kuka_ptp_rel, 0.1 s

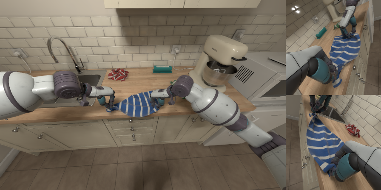R joints 54 48 -38 124 56 -75 8, 595 -135 931, -2 -1 -100, 70 71 -2, 0, tips 22 49 152, 30 68 154, 6 68 153. L joints 114 66 -102 130 67 -47 26, 576 162 996, 1 0 -100, -71 71 -1, 0, tips 20 -50 153, 30 -60 154, 5 -63 154. Torso joints 484. Base. Head -5 45. Camera 194 -7 1451, 70 -6 -71, -9 -100 0

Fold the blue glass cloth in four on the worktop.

R: PTP_REL {A1 0.41, A2 -0.03, A3 0.16, A4 0.14, A5 0.35, A6 -0.46, A7 0.16}
